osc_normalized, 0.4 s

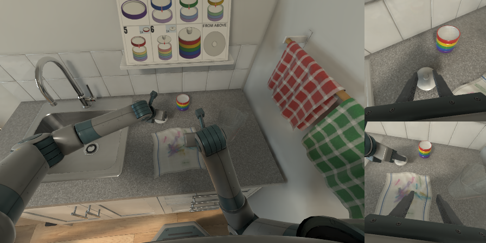R 496 -103 1036, 55 0 -84, 0 -100 0, 70. L 719 63 941, 56 -22 -80, -35 -94 1, 47. Base. Head -5 52. Camera 130 -6 1635, 61 -5 -79, -9 -100 0

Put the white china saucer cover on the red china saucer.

[0.000, 0.000, 0.000, 0.000, 0.000, 0.000, -0.10, -0.002, -0.002, 0.000, 0.000, 0.000, 0.000, 0.35, 0.000, 0.000, 0.000, 0.000, 0.000]
